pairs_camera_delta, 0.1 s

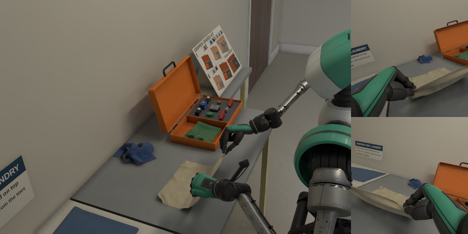R 194 130 1557, -44 89 15, -87 -46 18, 0, tips 15 41 125, 24 48 125, 6 50 126, -10 43 56, -22 42 51. L 91 249 1374, -5 46 89, 87 46 -19, 0, tips 14 -42 126, 25 -48 125, 4 -49 126, -10 -42 56, -22 -42 51. Base. Camera 1838, -6 -86 -51

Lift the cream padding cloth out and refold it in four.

R: position x=-12 y=-3 z=+6 rotation rx=-0.9 ry=+2.1 rz=-3.4 thumb thumb_x=+2 thumb_y=+18 thumb_z=-7 index index_x=-2 index_y=-6 index_z=-3 middle middle_x=-1 middle_y=-9 middle_z=-4 ring ring_x=+0 ring_y=+0 ring_z=+0 little little_x=+1 little_y=-1 little_z=+1 | L: position x=-11 y=-3 z=+6 rotation rx=-2.3 ry=+1.9 rz=-2.9 thumb thumb_x=+3 thumb_y=-22 thumb_z=-8 index index_x=-4 index_y=+8 index_z=-4 middle middle_x=+1 middle_y=+10 middle_z=-5 ring ring_x=+0 ring_y=+0 ring_z=+0 little little_x=+0 little_y=+0 little_z=+0 | base forward=+0 left=+0 turn_left=+0.0
